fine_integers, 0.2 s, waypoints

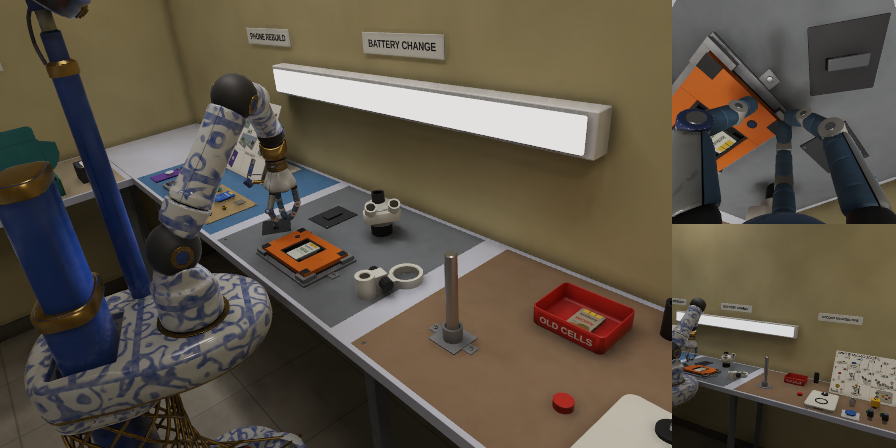R 341 362 72, 0 1 -100, 75 66 0, 22, tips 0 -40 146, 8 4 146, -7 4 146. Base. Camera 191 -1007 715, 19 87 -45, 96 -27 -12
34107,36245,7161,-12912,-28588,-53,2213,0,-4000,14611,754,430,14643,-739,423,14635,0,0,0

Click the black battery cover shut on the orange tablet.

33756,38722,7078,-16648,-26599,-48,2153,0,-4006,14607,714,423,14620,-695,417,14609,2,-14,0
